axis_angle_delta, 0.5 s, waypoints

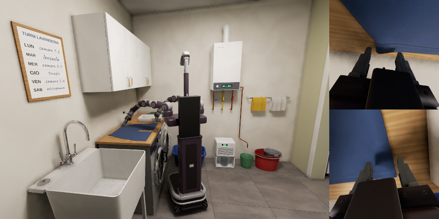R 476 281 913, 7 38 -92, 94 -35 -7, 56. L 509 705 916, 14 56 -81, -94 34 7, 56. Base. Camera -1531 522 1484, 96 -18 -19, -19 -98 -3

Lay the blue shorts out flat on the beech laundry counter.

right position: 0.1 0.2 -0.8
left position: 0.3 0.6 -0.7; rotation: 0.99 -0.07 0.09 0.5
base: 0.0 0.0 0.0
